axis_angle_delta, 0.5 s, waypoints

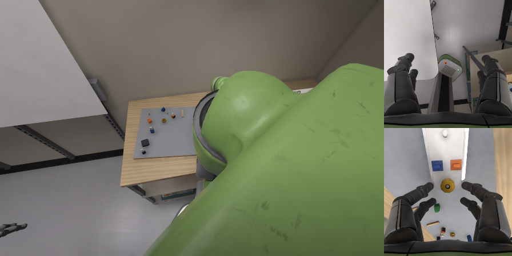R 246 -551 116, 0 0 -100, -28 96 0, 53, tips 19 -35 146, 18 34 146, -18 34 147, -18 -34 147. L 515 322 202, 0 0 -100, 52 -85 0, 126, tips 18 74 147, 18 -74 147, -18 -74 147, -18 74 147. Base. Head -56 55. Camera 73 -61 774, 32 -47 -82, -83 -56 0

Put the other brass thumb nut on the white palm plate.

right position: 1.5 0.6 0.9; rotation: -0.01 0.01 1.00 2.7; gripper: 5.3; thumb: -0.1 0.0 0.0; index: 0.0 0.0 0.0; middle: 0.0 0.0 0.0; ring: 0.0 0.0 0.0
left position: 0.0 0.0 0.0
base: 0.0 0.0 0.0
